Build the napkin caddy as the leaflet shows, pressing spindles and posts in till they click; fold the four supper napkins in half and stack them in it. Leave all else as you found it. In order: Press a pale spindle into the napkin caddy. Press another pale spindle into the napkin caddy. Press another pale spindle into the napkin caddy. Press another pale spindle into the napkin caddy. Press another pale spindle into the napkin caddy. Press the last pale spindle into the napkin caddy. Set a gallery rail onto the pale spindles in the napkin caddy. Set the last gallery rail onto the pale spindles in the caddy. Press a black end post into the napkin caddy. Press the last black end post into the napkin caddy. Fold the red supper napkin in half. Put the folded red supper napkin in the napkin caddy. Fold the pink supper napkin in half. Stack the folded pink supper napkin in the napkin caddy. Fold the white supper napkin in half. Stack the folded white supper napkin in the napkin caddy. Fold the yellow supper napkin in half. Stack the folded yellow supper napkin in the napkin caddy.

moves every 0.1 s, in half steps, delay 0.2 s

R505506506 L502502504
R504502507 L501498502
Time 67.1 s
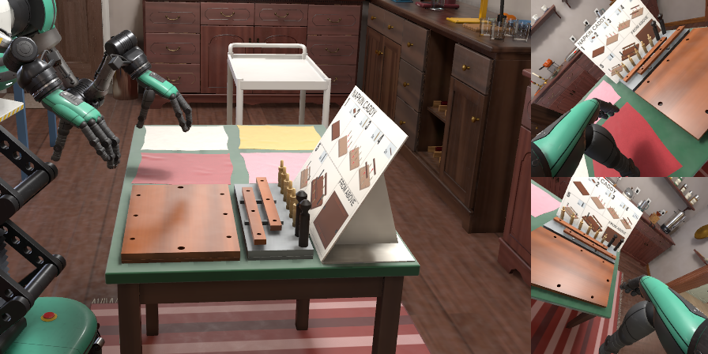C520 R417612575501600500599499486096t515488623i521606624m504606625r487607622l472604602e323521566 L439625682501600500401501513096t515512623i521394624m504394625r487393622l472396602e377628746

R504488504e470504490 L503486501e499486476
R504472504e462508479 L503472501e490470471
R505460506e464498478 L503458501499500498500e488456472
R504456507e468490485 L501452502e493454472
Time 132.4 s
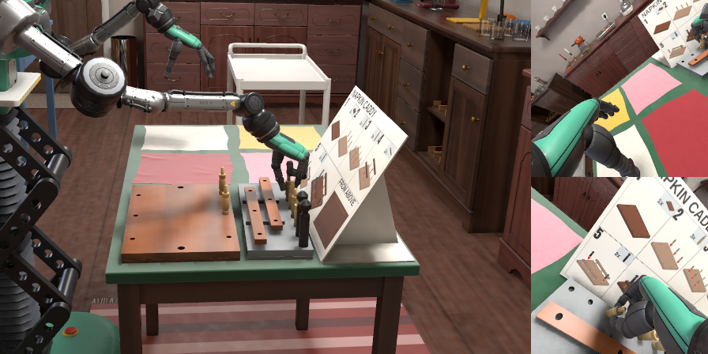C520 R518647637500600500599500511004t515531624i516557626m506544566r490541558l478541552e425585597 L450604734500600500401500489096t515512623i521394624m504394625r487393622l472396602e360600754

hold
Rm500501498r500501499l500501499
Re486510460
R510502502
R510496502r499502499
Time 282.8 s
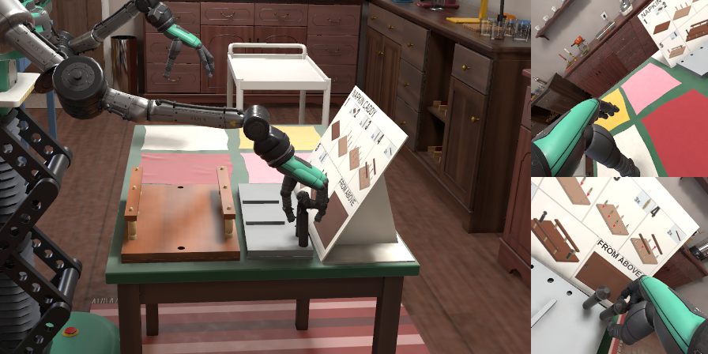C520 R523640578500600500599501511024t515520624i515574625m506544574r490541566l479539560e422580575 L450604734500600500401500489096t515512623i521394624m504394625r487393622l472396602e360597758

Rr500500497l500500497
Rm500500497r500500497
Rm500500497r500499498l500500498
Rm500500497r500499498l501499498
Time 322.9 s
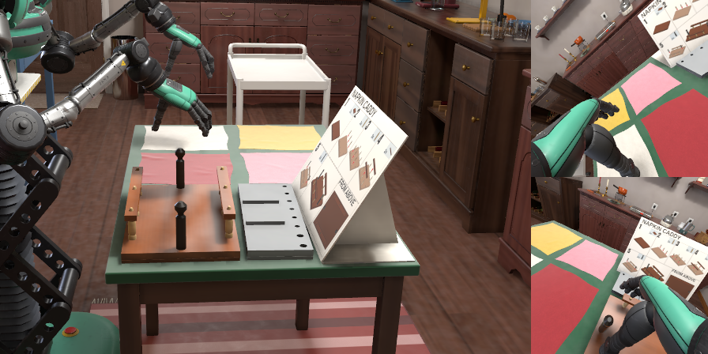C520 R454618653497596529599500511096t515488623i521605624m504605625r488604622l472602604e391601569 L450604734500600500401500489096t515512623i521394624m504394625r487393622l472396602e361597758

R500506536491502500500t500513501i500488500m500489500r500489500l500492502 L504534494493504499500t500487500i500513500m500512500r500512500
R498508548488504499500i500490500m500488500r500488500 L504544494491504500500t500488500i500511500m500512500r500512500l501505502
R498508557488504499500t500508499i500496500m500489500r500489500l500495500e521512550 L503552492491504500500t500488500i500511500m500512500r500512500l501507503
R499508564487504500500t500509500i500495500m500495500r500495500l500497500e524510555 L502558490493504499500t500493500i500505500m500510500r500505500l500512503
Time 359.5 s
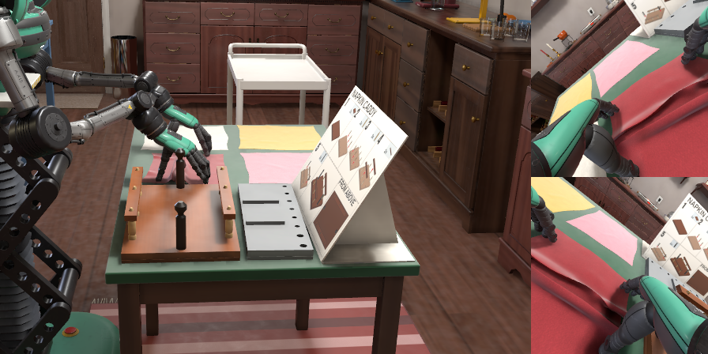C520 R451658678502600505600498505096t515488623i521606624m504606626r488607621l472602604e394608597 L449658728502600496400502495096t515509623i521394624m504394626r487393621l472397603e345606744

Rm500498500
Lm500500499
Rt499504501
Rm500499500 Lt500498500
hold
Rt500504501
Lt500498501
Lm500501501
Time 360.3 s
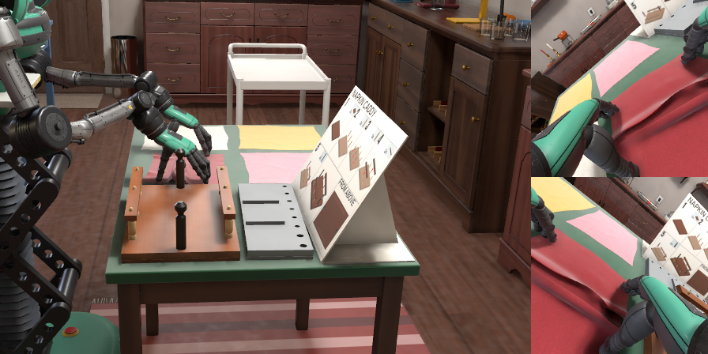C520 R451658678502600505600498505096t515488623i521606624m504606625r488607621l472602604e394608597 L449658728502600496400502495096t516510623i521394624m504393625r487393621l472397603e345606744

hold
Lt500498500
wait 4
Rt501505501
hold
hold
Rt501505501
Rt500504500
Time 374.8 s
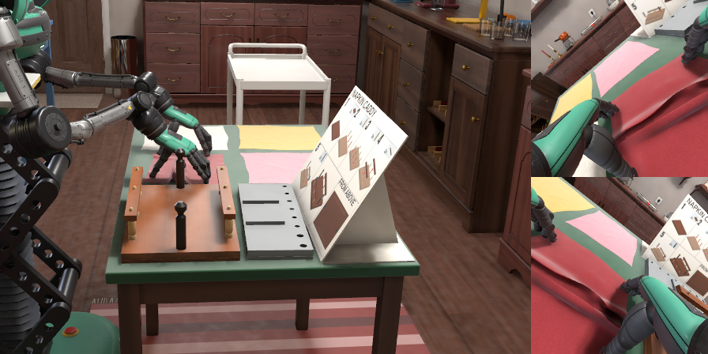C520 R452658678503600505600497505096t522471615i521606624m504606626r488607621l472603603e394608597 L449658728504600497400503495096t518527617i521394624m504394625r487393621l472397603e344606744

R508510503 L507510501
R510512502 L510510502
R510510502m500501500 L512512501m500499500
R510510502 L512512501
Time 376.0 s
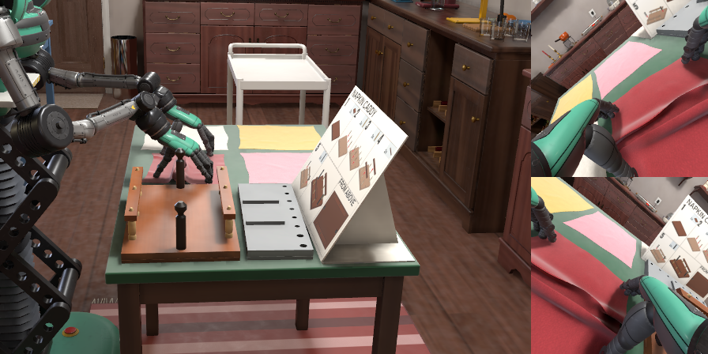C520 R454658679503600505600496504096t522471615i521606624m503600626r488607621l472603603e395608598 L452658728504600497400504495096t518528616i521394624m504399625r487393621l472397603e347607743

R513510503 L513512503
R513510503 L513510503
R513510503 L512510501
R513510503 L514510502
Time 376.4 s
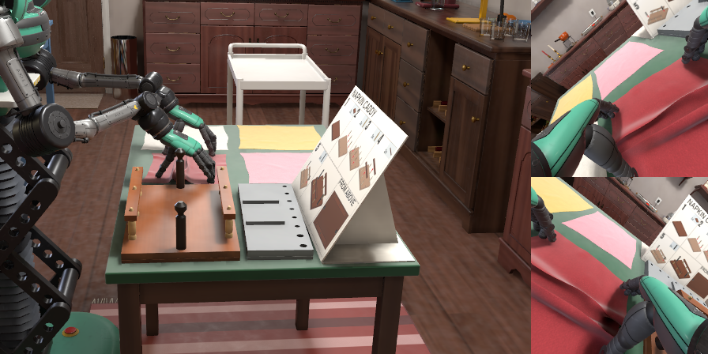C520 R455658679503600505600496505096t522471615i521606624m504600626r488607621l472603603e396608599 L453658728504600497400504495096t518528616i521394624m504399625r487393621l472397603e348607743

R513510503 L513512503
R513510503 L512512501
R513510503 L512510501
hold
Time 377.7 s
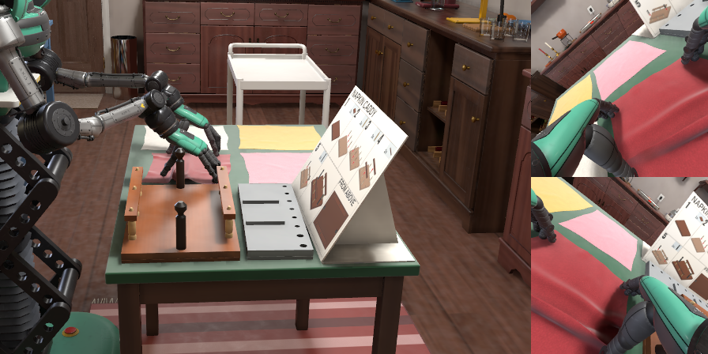C520 R459658679500600505600500504096t522471615i521606624m503600626r488607621l472603603e398607601 L456658728501600496400501495096t518528616i521394624m504398625r487393621l472397603e352607743

R515508503500500509500 L514510502500500509500
R515510503 L515510503
R517510503499498507500 L513510504499500507500
R516510501499498507500 L513508503499500507500
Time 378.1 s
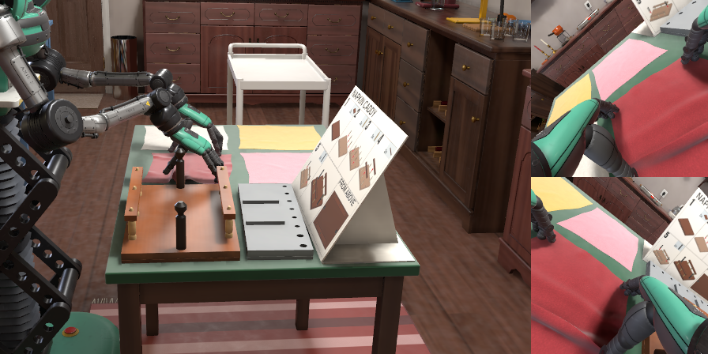C520 R460657679497600504600503504096t522471615i521606624m503600626r488607621l472603603e399606602 L457657729498600496400497495096t518528616i521394624m504401625r487393621l472397603e355607743

R517510503 L515510503
R515510503500500504500 L514510502
R514510502 L513510503
R514510502 L513510503
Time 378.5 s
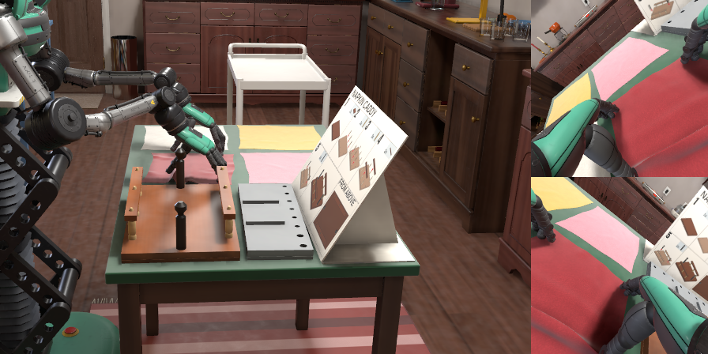C520 R462657680495600504600505505096t522471615i521606624m504599626r488607621l472603603e401605603 L459657729496600496400495495096t518528616i521394624m505400625r487393621l472397603e358607743

R515510503 L514510502
R515510503 L514510502
R515510503 L513510503
R515510503 L513510503
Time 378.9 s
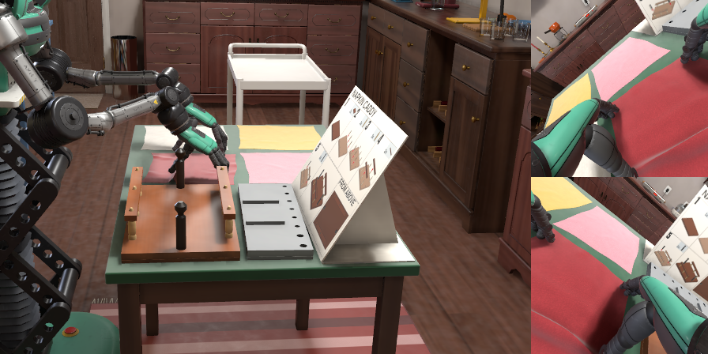C520 R464657680494600504600506505096t522471615i521606624m504599626r488607621l472603603e402605604 L460657729495600496400495495096t518528616i521394624m504400625r487393621l472397603e359607743

R515510503 L514510502499500503500
R515510503 L514510502
R514510502 L513510503
R514510502 L513510503
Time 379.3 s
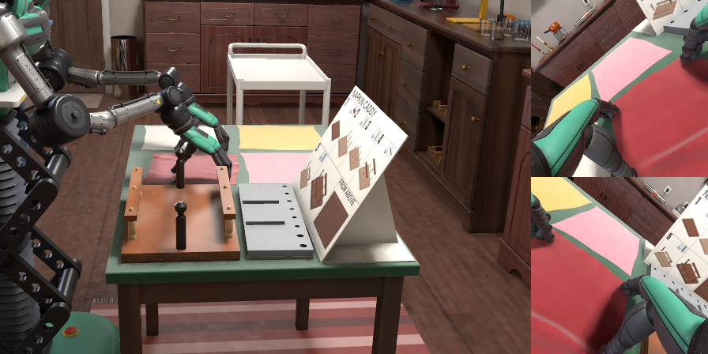C520 R465657680494600504600506505096t522471615i521606624m504600626r488607621l472603603e403604605 L461657729495600495400495495096t518528616i521394624m504400625r487393621l472397603e360607743

R514510502 L513510503
R514510502 L513510503
hold
R508510503
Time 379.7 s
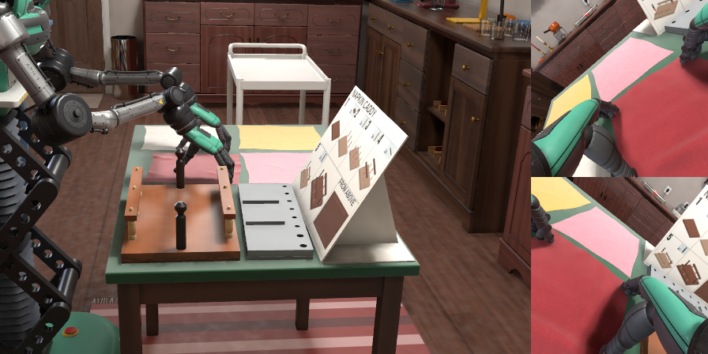C520 R467657680494600504600506505096t522471615i521606624m504600626r488607621l472603603e403604605 L463657729495600495400495495096t518528616i521394624m504400625r487393621l472397603e362607743

L508510503
R508510503
R506508504 L508508503
R504502503500500500500 L508502503
R499496503 L506496504500502500500
R496492502502500499500 L506492504
R495492503501500497500 L504492503499500498500
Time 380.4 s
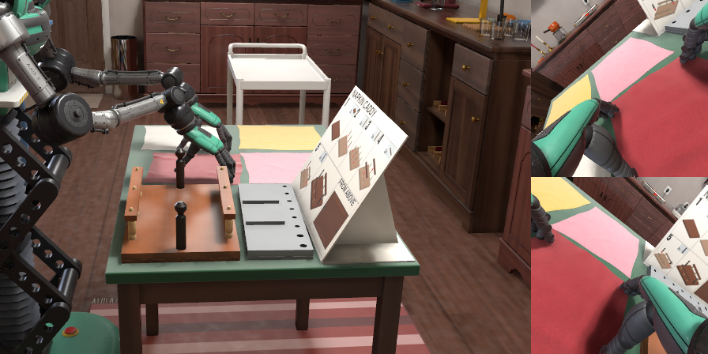C520 R467657680494600504600505505096t522471615i521606624m504606626r488607621l472603603e403604605 L463657729495600495400494495096t518528616i521394624m504395625r487393621l472397603e362607743

L503496501
hold
hold
hold
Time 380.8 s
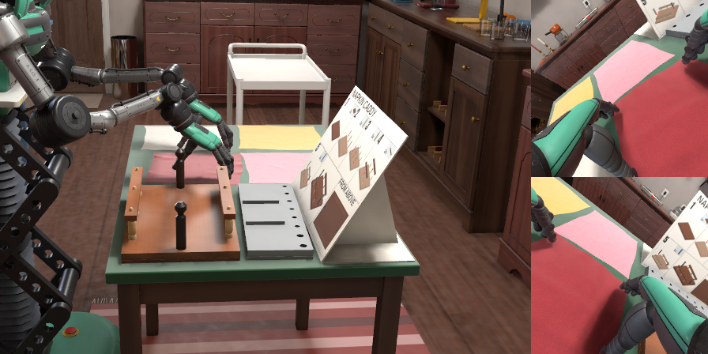C520 R466655680496600505600504504096t522471615i521606624m504606626r488607621l472603603e403605604 L463654730496600495400496495096t518528616i521394624m504394625r487393621l472397603e362606743

hold
R503504501t493520509i500497501m500497500r500496500l500497502 Lt497481508i500507501m500504500r500504500l500503502
R500504500t493525509i500491501m500491499r500490500l500493504 Lt497476508i500513501m500510500r500510500l500507504
R500506500t494524507i500488501m500489500r500488500l500490505 L500506500t498476506i500514500m500513500r500512500l500510505
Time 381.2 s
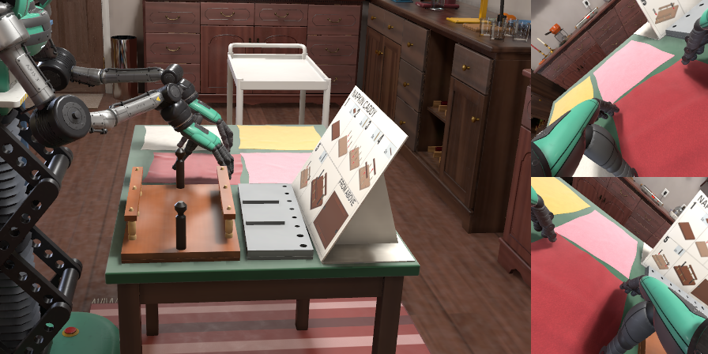C520 R466655680496600504600504505096t522472616i521606624m504606626r488606621l472603603e403605604 L463654730496600495400496495096t517528616i521395624m504394625r487393621l472397603e362606743

R499506503t498514502i500488500m500489500r500488500l501490504 L498506501t500487502i500512500m500513500r500512500l500510504
R496504502t499512500i500489500m500488500r500488500l501490503 L496506502t500489500i500512500m500513500r500512500l500510503
R496504502499500498500t500511500i500488500m500488500r500488500l500492501 L496506502501502497500t500488500i500506500m500512500r500512500l500508501
R496506502t500510500i500489500m500488500r500490500l500494500 L498506501t500489500i500505500m500505500r500511500l500506500
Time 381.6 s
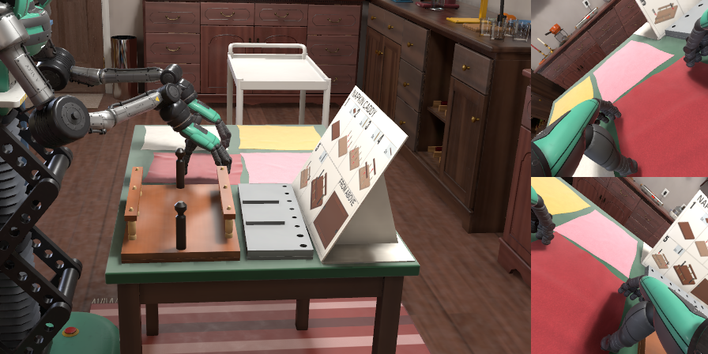C520 R465655680496600504600504505077t515500625i521591625m504593626r488592621l472591608e402605604 L462654730496600495400496495075t515501624i521412625m504409625r487408621l472409609e361606744

R496506502t500509500i500495500m500495500r500495500l500496500 L498504501t500490500i500504500m500505500r500505500l500504500
R496504502t500503500i500497500m500496500r500497500l500497500 L498504501t500496500r500503500l500503500
R496504502t500503500 L498506501t500497500m500503500
R496506502501500497500t500501500i500498500 L496508502500500500500t500496500i500503500
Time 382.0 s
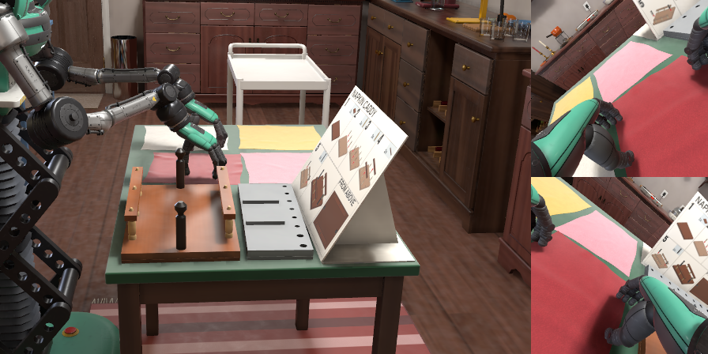C520 R463655680497600504600503504053t515512625i521580625m504581625r488581621l473583609e401605603 L461654730497600496400497496053t515487624i521420625m504419625r487420621l472417609e359606744

R496506502t500508499i500495499m500497499 L496506502t500499500i500501500
R496506500t500501500i500499500m500499500 L498504501499500498500t500496500i500502500m500502500
R497504499i500502500 L498504501t500501500i500499500m500501500
R498504501499502498500t500498500m500501500 L497506499t500501500
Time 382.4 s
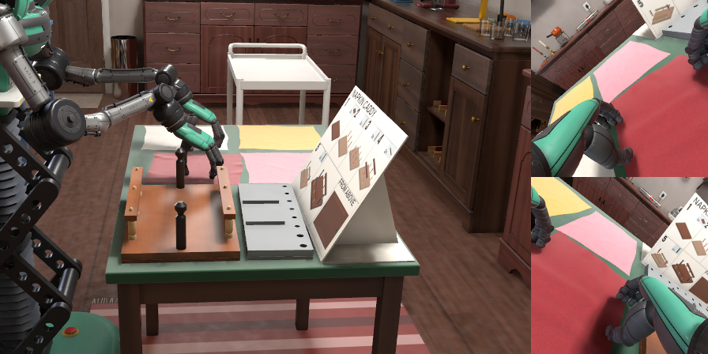C520 R462655680498600505600502504048t515515624i521577625m504578625r488579621l473581609e400606603 L460655730497600496400497496048t515485624i521422625m504421625r487421621l472419609e358606744

R496504502 L497506499502500499500m500499500
R495506503 L496506502
R496506502 L496506502499502498500
R496506502 L498506501499502498500
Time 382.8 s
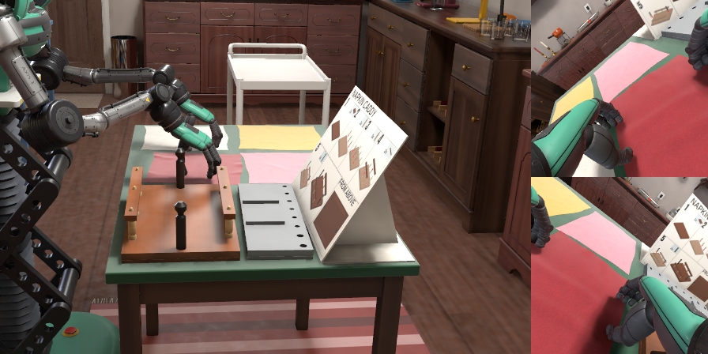C520 R460654680499600505600501503048t515515624i521579625m504578625r488579621l472581609e399606602 L459655730499600496400498497048t515485624i521422625m504422625r487421621l472419609e356606744

R496506502499500498500 L500506500
R497506499 L498508501
R498506501 L498508501500500500500
R498508501 L500510500
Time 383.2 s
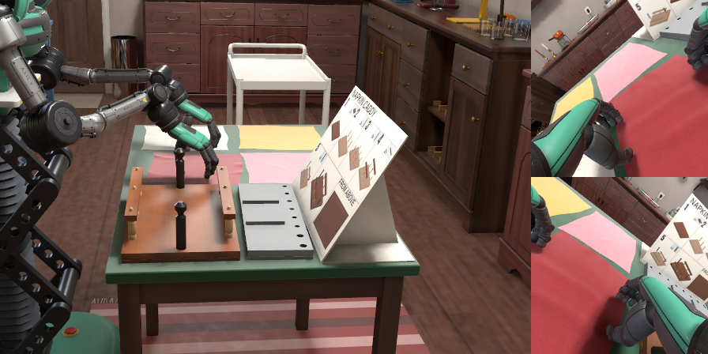C520 R459655680500600504600500503049t515515624i521579625m504579625r488579621l472581609e398607602 L457655730500600496400500498049t515485624i521422625m504421625r487421621l472419609e354606745

R499510503 L501510502
R501510502 L503512501
R502510504 L504510500
R504512503 L504510500
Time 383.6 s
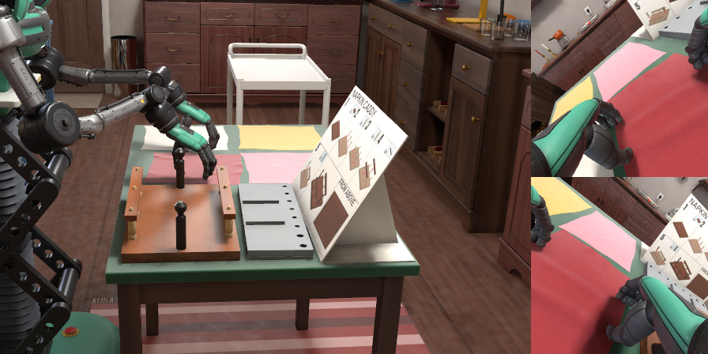C520 R458656680500600504600500503049t515515624i521579625m504579625r488579621l472581609e397607602 L456656730500600496400500498049t515485624i521422625m504421625r487421621l472419609e353606745

L503510501
R503508501
R503508501
hold
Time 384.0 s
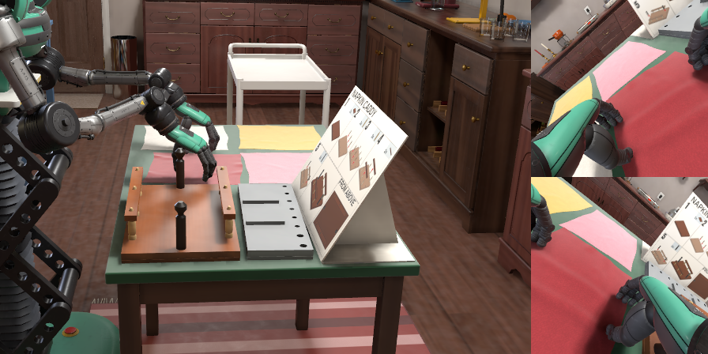C520 R458657680500600504600500503049t515515624i521579625m504579625r488579621l472581609e397607602 L457657730500600496400500498049t515485624i521422625m504421625r487421621l472419609e353606745

hold
hold
L505508502
R503508501
R503510501 L503510501
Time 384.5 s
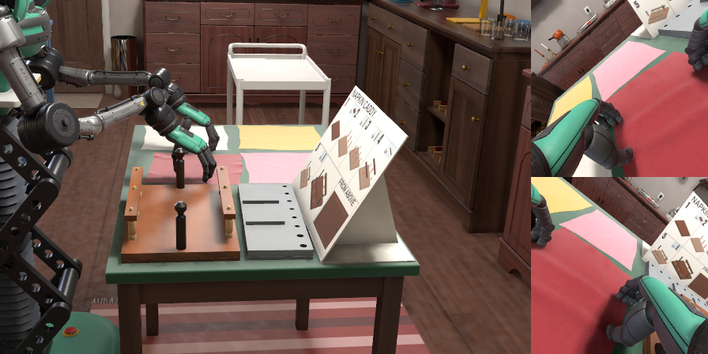C520 R458657680500600504600500503049t515515624i521579625m504579625r488579621l472581609e397607602 L457657730500600496400500498049t515485624i521422625m504421625r487421621l472419609e353606745

R504510503 L503510501
R504510503 L503510501
L503510501
R503510501
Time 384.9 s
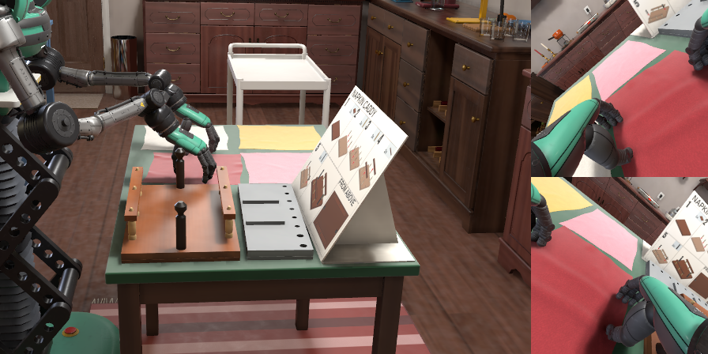C520 R458658680500600504600500503049t515515624i521579625m504579625r488579621l472581609e397607602 L457658730500600496400500498049t515485624i521422625m504421625r487421621l472419609e353606745

L503510501
Rm501501501
L503512501m500501501
hold
L503510501
R504512503
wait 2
Rt500503500i500497500m500498501r500497500l500497500 Lt500497500i500503500m500503500r500503500l500503500
R501510502t500505500i500495500m500496500r500495500l500495500 L500510500500500500500t500495500i500505500m500505500r500505500l500505500
R498510501i500495500r500495500l500495500 L498512501t500495500r500505500l500505500
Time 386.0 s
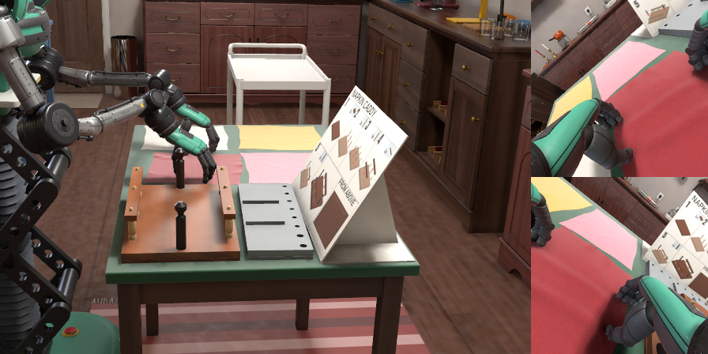C520 R458658680500600504600500503049t515515624i521579625m504578625r488579621l472581609e397607602 L457658730501600496400501498049t515485624i521422625m504421625r487421621l472419609e353606744

R494510501t500504500i500495500m500495500r500495500l500495500 L496512502t500495500i500505500m500505500r500505500l500505500
R494510501t500504500i500495500m500500501r500495500l500495500 L495510503i500505500m500505500r500505500l500505500
R496510502t500503500i500495500r500495500l500495500 L494510501t500495500m500505500r500505500l500505500
R494512501t500504500i500495500r500495500l500495500 L496510500t500495500i500505500m500506500r500505500l500505500
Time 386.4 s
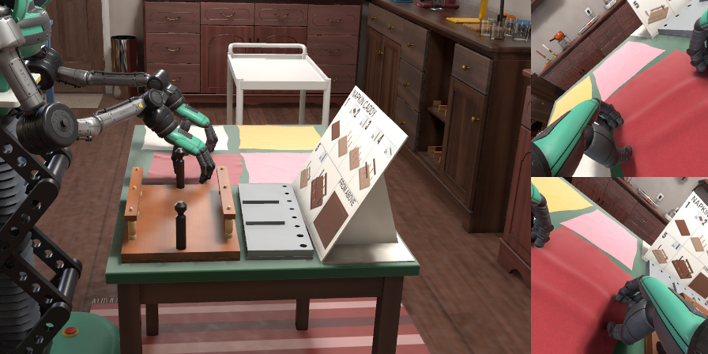C520 R457658680501600504600499503040t515520624i521573625m504577625r488573621l472575609e396608602 L456658730501600496400501498040t515481625i521428625m504425625r487427621l472425609e352606745

R494512501t500504500i500495500m500499500r500495500l500495500 L496512500t500495500i500505500m500501500r500505500l500505500
R494512501t500504500i500495500m500499499r500495500l500495500 L494512501t500495500i500505500r500505500l500505500
R494510501t500504500i500495500m500499499r500495500l500495500 L494512501499500503500t500494500i500505500r500505500l500505500
R494510501500500504500t500504500i500495500m500499500r500495500l500495500 L494510501t500495500i500505500r500505500l500505500
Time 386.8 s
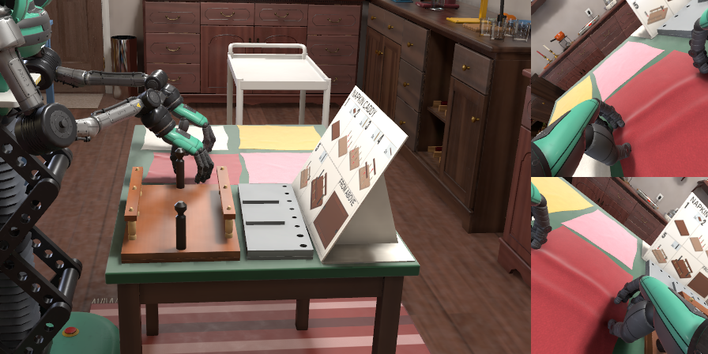C520 R456658680501600504600499503034t515525624i521565625m504582626r488566621l472567609e396608601 L455658730502600496400501498031t515476625i521435625m504425626r487434622l472433609e351606745

R496510502t500503500i500495500r500495500l500495500 L494512501500500504500t500494500i500505500m500502499r500505500l501505500
R496510502t500503500i500495500m501500500r500495500l500495500 L496512500t500494500i500505500r500505500l501505500
R494510501500500504500t500503500i500495500r500495500l500495500 L494510501500500504500t500494500i500505500m500501500r500505500l500505500
R494510501t500503500i500495500m501500500r500495500l500495500 L494510501498500505500t500494500i500505500r500505500l500505500
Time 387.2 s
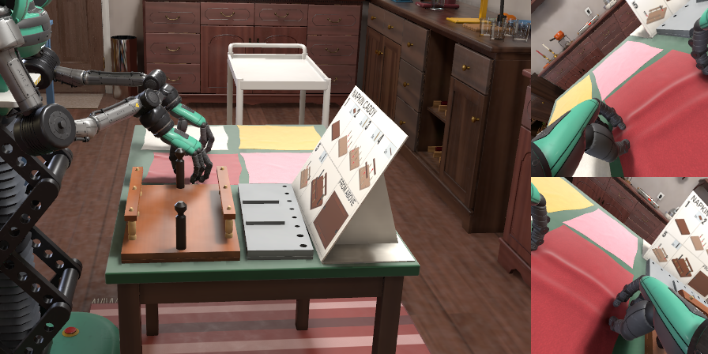C520 R455658680500600504600500503027t515529624i521560625m504583625r488560622l472562609e395608601 L453658730501600496400501498024t515470625i521440625m504423626r487440622l472438609e350606745

R495510503498500505500t499503500i500495500m500500501r500495500l501495500 L496512502t500495500i500505500r500505500l500505500
R495510503499500507500t499503500i500494500r500495500l501494500 L496512502500500504500t500494500i500506500m500501500r500505500l500505500
R495512503t500503500i500494499m500499500r500495500l500495500 L494512501501500506500t500494500i500506500r500505500l500505500
R494512501501500506500t500504500i500494498m500499500r500495500l500495500 L494512501t500494500i500507499m500501500r500505500l500505500
